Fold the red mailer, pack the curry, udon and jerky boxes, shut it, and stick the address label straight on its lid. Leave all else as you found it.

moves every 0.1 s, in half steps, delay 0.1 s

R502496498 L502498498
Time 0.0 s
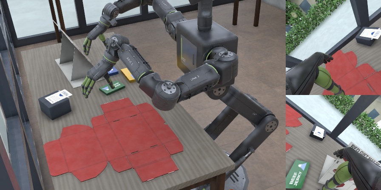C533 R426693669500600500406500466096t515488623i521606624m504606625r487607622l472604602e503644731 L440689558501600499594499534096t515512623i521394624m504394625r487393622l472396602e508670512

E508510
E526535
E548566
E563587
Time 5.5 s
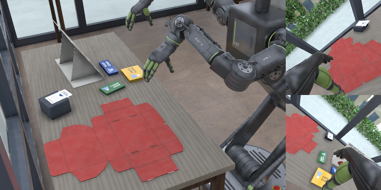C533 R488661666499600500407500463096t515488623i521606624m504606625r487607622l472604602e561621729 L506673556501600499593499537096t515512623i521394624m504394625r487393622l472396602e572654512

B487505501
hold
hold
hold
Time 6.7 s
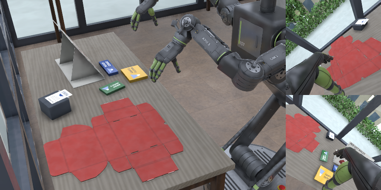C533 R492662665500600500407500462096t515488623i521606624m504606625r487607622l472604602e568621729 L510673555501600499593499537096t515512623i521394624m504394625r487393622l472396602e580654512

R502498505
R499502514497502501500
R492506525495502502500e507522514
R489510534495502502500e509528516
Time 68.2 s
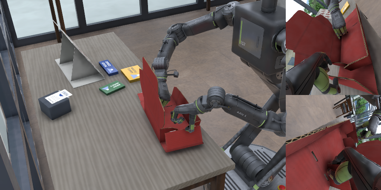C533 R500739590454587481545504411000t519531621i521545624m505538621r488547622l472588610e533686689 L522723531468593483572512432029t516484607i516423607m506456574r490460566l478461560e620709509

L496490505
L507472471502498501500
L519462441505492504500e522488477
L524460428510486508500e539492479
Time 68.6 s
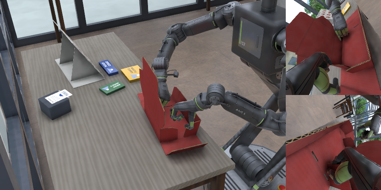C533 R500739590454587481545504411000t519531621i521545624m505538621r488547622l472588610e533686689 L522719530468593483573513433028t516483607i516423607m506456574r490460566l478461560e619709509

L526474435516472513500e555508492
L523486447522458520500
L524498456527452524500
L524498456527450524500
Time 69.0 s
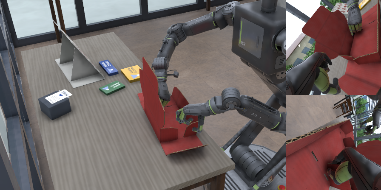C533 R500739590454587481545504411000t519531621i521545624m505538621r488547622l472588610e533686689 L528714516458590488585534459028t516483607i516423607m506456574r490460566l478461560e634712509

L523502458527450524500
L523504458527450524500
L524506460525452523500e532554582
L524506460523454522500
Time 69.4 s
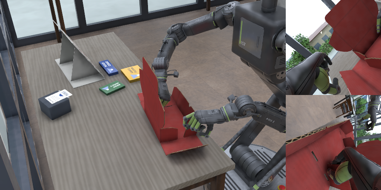C533 R500739590454587481545504411000t519531621i521545624m505538621r488547622l472588610e533686689 L533714507447584488584554500028t516483607i516423607m506456574r490460566l478461560e644723523

L520508467520460519500
L515506474518468516500
L506504485510482508500
hold
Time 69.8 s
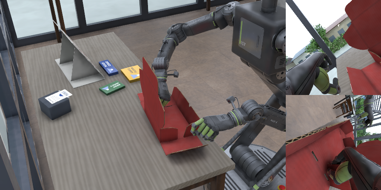C533 R500739590454587481545504411000t519531621i521545624m505538621r488547622l472588610e533686689 L537715502440579486575561525028t516483607i516423607m506456574r490460566l478461560e645728535

L496500499500498500500
hold
hold
hold
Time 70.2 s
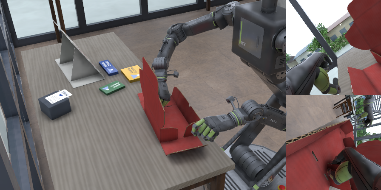C533 R500739590454587481545504411000t519531621i521545624m505538621r488547622l472588610e533686689 L537715501440579485574561526028t516483607i516423607m506456574r490460566l478461560e645729537

hold
L496502499
hold
L494502498
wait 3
Lt500501501i499498502m500500501
Lt501505508i499493510m499499512r500501505l501500501
Lt502513515i501482516m498489532r499498526l502503513
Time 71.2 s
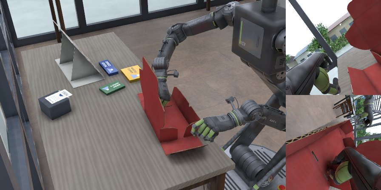C533 R500739590454587481545504411000t519531621i521545624m505538621r488547622l472588610e533686689 L537715501440579485574561526029t516483607i516423608m506456574r490460566l478461560e644729537

Lt498522515i504478513m498459546r496472550l499491537
Lt498522508i505485506m499446537r496443548l493459546
Li504494501m500457515r498443526l492435526
Lt499506499i502496500m500477501r501461504l492448504
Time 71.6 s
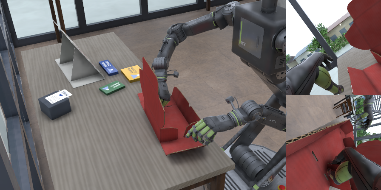C533 R500739590454587481545504411000t519531621i521545624m505538621r488547622l472588610e533686689 L537715501440579485574561526082t516506624i519398625m504420624r487434618l477450600e644729537

Lm500488499r501482498l499477494
Ll501492496
L498504499501500498500t500497501i500503501m500504500r500501499l502503501
L494540498514508491500t500492501i500508501m500501500r500507499l500501500
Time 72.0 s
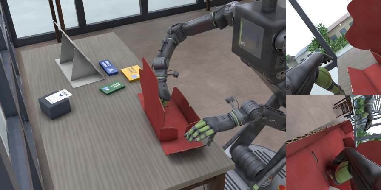C533 R500739590454587481545504411000t519531621i521545624m505538621r488547622l472588610e533686689 L537715501440579485574561526096t515512623i521396625m504394625r487393622l472400605e644729537

L487588495534518479500t500488503i500506502m500503500
L485604494546522477500t500495500i500504499m500505500r500504500l500502501
L486594497549520485500t500497499i500501498m500505500r500505500e493482463
L485562516544512492500t500500499i500499498m500505500
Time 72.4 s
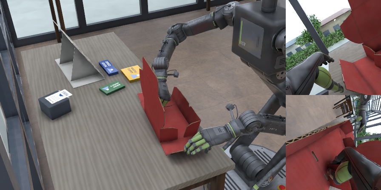C533 R500739590454587481545504411000t519531621i521545624m505538621r488547622l472588610e533686689 L535729502449586508584546529085t515502625i521405627m504399625r487400621l472402605e645726529

L483528538538506498500t500498500i500499500m500502500
L484508552525500503500t501483501i500508501m500506500
L488502553513494510500t500498500i500502500m500501500
L491492544504490512500t500504499m500501500l500501501
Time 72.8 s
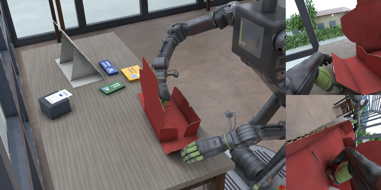C533 R500739590454587481545504411000t519531621i521545624m505538621r488547622l472588610e533686689 L533738509453581534586536536076t515496625i521406626m504405625r487405621l473404606e643726530

L494482536496488511500i501496499
L494466532483494506500t500505500l500500501
L490452535471504502500
L487446544461512500500
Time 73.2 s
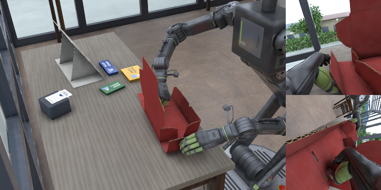C533 R500739590454587481545504411000t519531621i521545624m505538621r488547622l472588610e533686689 L531734517444579527581543540079t513499624i521406625m504406625r487405621l472405607e644730540

L486448552460514499500t505502500
L487464542468514498500t507502500
L492484527479514498500t508502500
L499506497493514502500t509502500
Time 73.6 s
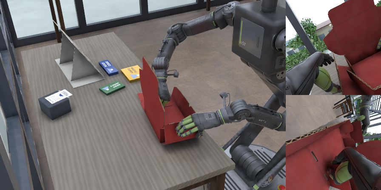C533 R500739590454587481545504411000t519531621i521545624m505538621r488547622l472588610e533686689 L530723525446584510584551519080t510500624i521405625m504406625r487405621l473406607e641729539

L505520470509516506500t510502500e528484455
L510540454522510509500
L511552451532500511500i500501501
L506554468537488504500
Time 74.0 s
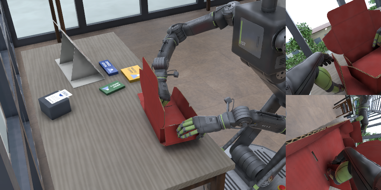C533 R500739590454587481545504411000t519531621i521545624m505538621r488547622l472588610e533686689 L531727521444581518583554513081t518501624i521405625m504406625r487405621l473406607e645727531

L497544490538480498500t497500500
L494522510523484501500t495499500i500502500
L496498520504490510500
L498480527485498516500
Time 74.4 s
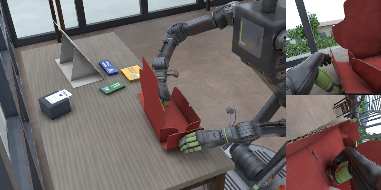C533 R500739590454587481545504411000t519531621i521545624m505538621r488547622l472588610e533686689 L531735519440574531579550534081t517502624i521406626m504406625r487405621l473406607e648728536

L498470532472502517500
L498464538457508515500
L497464546447512514500
L495470550442508511500
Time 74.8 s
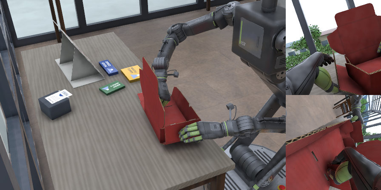C533 R500739590454587481545504411000t519531621i521545624m505538621r488547622l472588610e533686689 L531729525431570518572565522080t514501624i521406626m504406625r487405621l473406607e651729540

L493480549441500507500i501500500
L496488533458498503500t502500500
L497496514
Lt503500500i500499500
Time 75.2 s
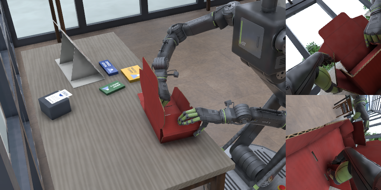C533 R500739590454587481545504411000t519531621i521545624m505538621r488547622l472588610e533686689 L530724533427568492569572492079t513500624i521406626m504406625r487405621l473406607e652730545

Lt504501501
hold
L494502504501502498500t504508500i500493500m500493500r500494500l499493497
L489502522494508487500t504510499i500491499m500492500r500492500e477506508
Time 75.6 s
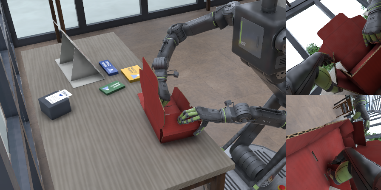C533 R500739590454587481545504411000t519531621i521545624m505538621r488547622l472588610e533686689 L531723533427568491569572491080t514501625i521406626m504406625r487405621l473406607e652730545

L485500537490512477500t504509498i500492499r500494500l500494497e462506509
L488502541486510475500e464502499
L497504535485504479500e479500494
L518508531484500485500i501500500
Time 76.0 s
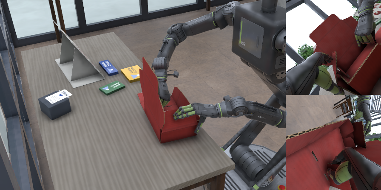C533 R500739590454587481545504411000t519531621i521545624m505538621r488547622l472588610e533686689 L529723539435576490576562481096t515511623i521395624m504398625r487397622l472399604e646731545

L538508530484498492500t503499500i502502501
L546512531489490496500t500498501e546504546
L539512531494478498500t498497501i503505502e543504571
L518512531502462494500t497497501i503507503e510506605
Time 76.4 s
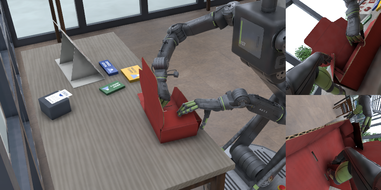C533 R500739590454587481545504411000t519531621i521545624m505538621r488547622l472588610e533686689 L536724545440578480580555477096t518512623i519392623m504398625r487397622l472398604e651732550

L493512528508452490500i503509503e472504614
L473510515510464487500i503510504e446504565
L458512498506482485500i504510503e433504506
L449520488506492481500i504508503e426504469
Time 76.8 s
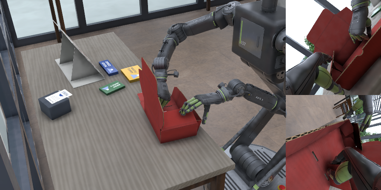C533 R500739590454587481545504411000t519531621i521545624m505539621r488547622l472588610e533686689 L537724551450580467585553502096t515509624i519395624m504398625r487397622l472398604e648732569

L452524485504496474500i504506502e425500455
L464520488503496471500i502501500e428496454
R506536502 L480514492502496473500e441494459
L490512494502498479500t500498501i501499500e461494467
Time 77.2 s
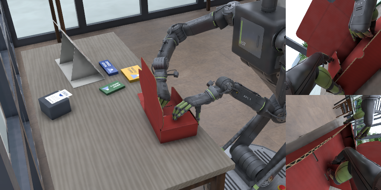C533 R500739590454587481545504411000t519531621i521545624m505538621r488547622l472588610e533686689 L529726549464587467591541507095t515510624i522403627m504398625r487397622l472398604e633733562

L496514494t500497501i501496499e487496469
R504534500 L509516493498508493500i501496499e511498451
L520516487493520495500t500495501i500496499m500501500r500505500l500503502e533496423
R504536500 L527516476491540494500t500492502i499502500m500503500r500499500l499500500e548484390
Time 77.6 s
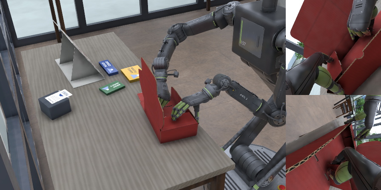C533 R500739590454587481545504411000t519531621i521545624m505539621r488547622l472588610e533686689 L530727549469589466594534505095t515509624i522400626m504398625r487397622l472398604e630732554

L528512468491556494500t500492502r500499500e556468369
R506534502 L524508466494560498500t500496501i500508502m500502500l500498499
L511508472498552499500t500507498i501505502m500499500
L485506477503530499500t500508498i502505502
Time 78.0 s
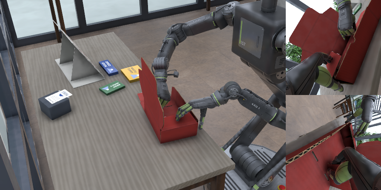C533 R500739590454587481545504411000t519531621i521545624m505539621r488547622l472588610e533686689 L535728544458587473589533469089t515501626i520394624m504399625r487398622l472398604e640726529

L462502481509510495500i502507502m500498500
L448498486514490491500i501507502m500499500
L445498491517478490500
L465500495511484494500
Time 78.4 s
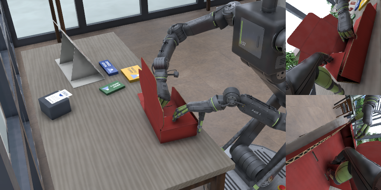C533 R500739590454587481545504411000t519531621i521545624m505538621r488547622l472588610e533686689 L529727541457589483586534462096t515509624i521398625m504397625r487398622l472398604e636721521

hold
L494504498
Lt502497501
L494506498t501490501i500507500m500507500r500507500l500505503
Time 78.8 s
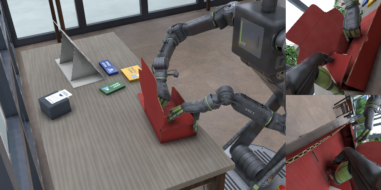C533 R500739590454587481545504411000t519531621i521545624m505538621r488547622l472588610e533686689 L526726541460590484589534469096t514511623i522400626m504397625r487398622l472398604e632722523

L497508497500500496500t501486501i499511500m500512500r500512500l500509504
L501510496498502495500t501487501m500512500r500512500l500509504
L501510496498500493500t501488500i500513500m500512500r500512500l500507503
L501512498498500493500t501488500i500514501m500512500r500512500l501515502
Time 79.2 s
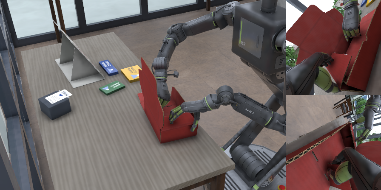C533 R500739590454587481545504411000t519531621i521545624m505538621r488547622l472588610e533686689 L526726541460590484588533467078t514498624i520403625m504408625r487410622l472407608e631722523

L497512497498502493500t501488500i501515501m500512500r500512500l501514501
L496516499498502495500t501488500i501515501m501512500r500512500l500510499
L494518498498502495500t502489500m501512499r500505500l500502499
L494518498497504492500t502502500i501513500m501512499r500504500l500504500
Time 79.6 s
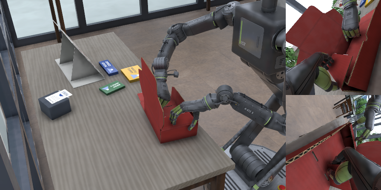C533 R500739590454587481545504411000t519531621i521545624m505538621r488547622l472588610e533686689 L525726541460590483588533465063t512489624i520408625m503414626r487426622l473423609e630721522

L494520498497504492500i501513500m501512499
L494522498498504493500i501513500m501512500
L493524495500508489500i501514501m501505500
L491526494501512487500m501506499
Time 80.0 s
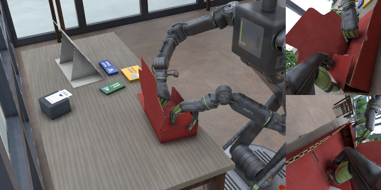C533 R500739590454587481545504411000t519531621i521545624m505539621r488547622l472588610e533686689 L524725541459589483586533461062t514493624i520412625m503420626r487428622l473426609e630721521

L491528494501516487500i501512500m500506499
L490530494499518487500m500505500
L490532494496520488500i502511500m500505500
L491534494493524486500i502512500
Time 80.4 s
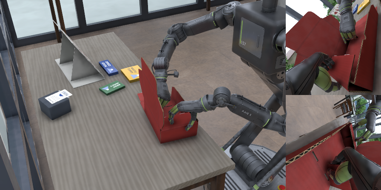C533 R500739590454587481545504411000t519531621i521545624m505539621r488547622l472588610e533686689 L522725540458590489581531451055t514492624i519417625m504427625r487428622l473426609e627717516

L491538494490530487500t501489500i502504500m500501500r500499500l500499500
L493540495486538486500t502474497i502511499m500503499
L495534496482552491500t503462491i501517497m501508499r500501500l499500500e474470474
L499532497481558493500t503466489i500519496m501509500r500503500l500503500
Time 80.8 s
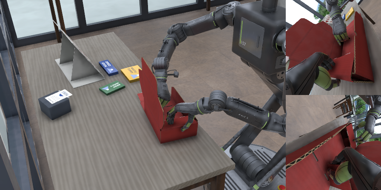C533 R500739590454587481545504411000t519531621i521545624m505538621r488547622l472588610e533686689 L521727540458590492567525430038t515479624i520423625m503430622r487427622l473426609e624712511

L500530500490538494500t502475492i500514497m501508500
Lt501484496i500507499m501507500
Lt500489497i501505499m501506499
Lt499494499i501503500m501504500
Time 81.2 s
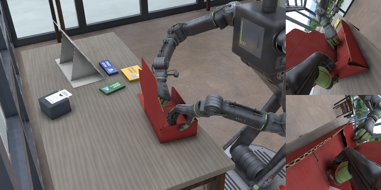C533 R500739590454587481545504411000t519531621i521545624m505538621r488547622l472588610e533686689 L521728539456590496550520416026t517471622i520429624m503430624r487430622l473428609e621708507

L497522501t499501500i501499500m501502500
L500520496t499506501i501496501m501501501
L503518488t499506501i501495501
L501516487498500493500m501501501
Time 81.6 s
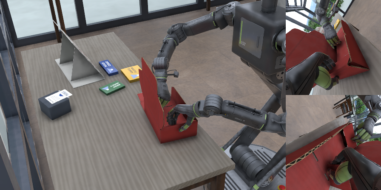C533 R500739590454587481545504411000t519531621i521545624m505538621r488547622l472588610e533686689 L521728540457590496550520415032t516475623i521427625m503429624r487430622l473428609e621708507

Li500499500
hold
hold
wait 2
L497502497500500500500
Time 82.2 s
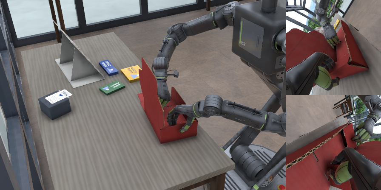C533 R500739590454587481545504411000t519531621i521545624m505539621r488547622l472588610e533686689 L521728539458591496549519415037t515478624i521424625m504427624r487430622l473428609e621707507

hold
hold
Lm500503500
hold
L499508497505488498500
